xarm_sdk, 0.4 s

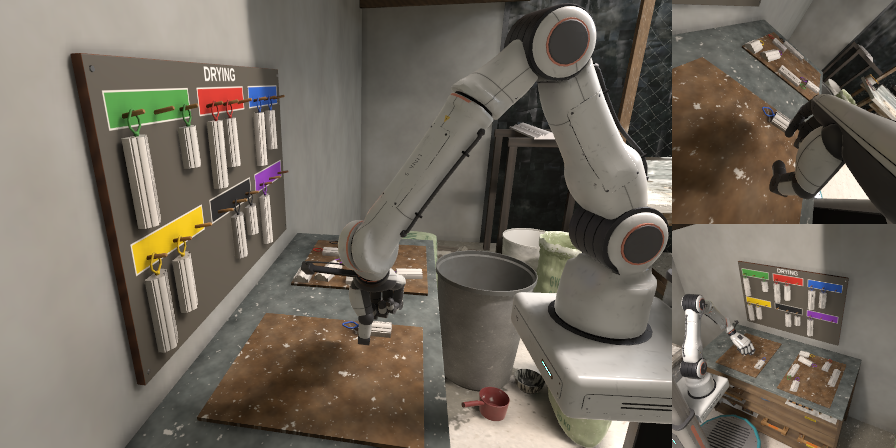R 504 -50 863, -1 -1 -100, -10 -99 1, 32, tips 22 29 160, 22 104 162, 9 62 105, -14 58 94, -30 55 85. Base. Camera 490 741 1382, 9 -94 -32, -100 -9 -1
arm.set_servo_cartesian([504.0, -50.0, 863.0, 179.6, 0.7, -5.9])
arm.set_gripper_position(202)
arm.move_thumb(21.7, 29.3, 159.8)
arm.move_index(22.0, 104.2, 162.1)
arm.move_middle(9.3, 61.7, 105.0)
arm.move_ring(-13.9, 57.5, 93.8)
arm.move_little(-29.9, 55.3, 84.7)
base.move(0.0, 0.0, 0.0)

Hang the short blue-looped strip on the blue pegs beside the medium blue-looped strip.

arm.set_servo_cartesian([504.0, -48.0, 862.7, 179.6, 0.7, -5.9])
arm.set_gripper_position(205)
arm.move_thumb(21.6, 29.3, 159.8)
arm.move_index(21.8, 104.1, 162.1)
arm.move_middle(9.3, 62.0, 104.4)
arm.move_ring(-13.9, 57.6, 93.5)
arm.move_little(-29.5, 55.4, 84.7)
base.move(-1.6, -10.3, 0.0)
